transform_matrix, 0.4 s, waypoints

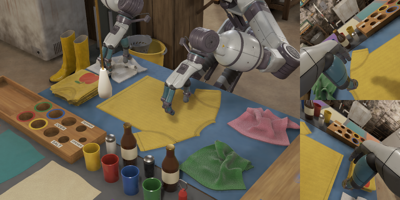R 814 167 943, -1 0 -100, 99 12 -1, 71, tips 22 13 153, 30 104 154, 6 105 154. L 804 544 926, -1 0 -100, -99 -13 1, 72, tips 22 -12 153, 30 -105 155, 6 -105 155. Base. Camera 1669 1528 1805, -50 -67 -55, -79 61 -3
right matrix: -0.118 0.993 -0.006 0.814 0.993 0.118 0.003 0.167 0.003 -0.006 -1.000 0.943; gripper: 0.071; thumb: 0.022 0.013 0.153; index: 0.030 0.104 0.154; middle: 0.006 0.105 0.154
left matrix: 0.125 -0.992 -0.009 0.804 -0.992 -0.125 0.001 0.544 -0.002 0.009 -1.000 0.926; gripper: 0.072; thumb: 0.022 -0.012 0.153; index: 0.030 -0.105 0.155; middle: 0.006 -0.105 0.155
base: 0.000 0.000 0.000

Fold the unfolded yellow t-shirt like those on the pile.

right matrix: -0.140 0.990 -0.003 0.853 0.990 0.140 0.002 0.186 0.002 -0.002 -1.000 0.926; gripper: 0.059; thumb: 0.022 0.019 0.153; index: 0.030 0.097 0.154; middle: 0.006 0.097 0.154
left matrix: 0.142 -0.990 -0.004 0.849 -0.990 -0.142 0.007 0.540 -0.008 0.003 -1.000 0.917; gripper: 0.054; thumb: 0.022 -0.027 0.152; index: 0.030 -0.094 0.154; middle: 0.006 -0.098 0.154
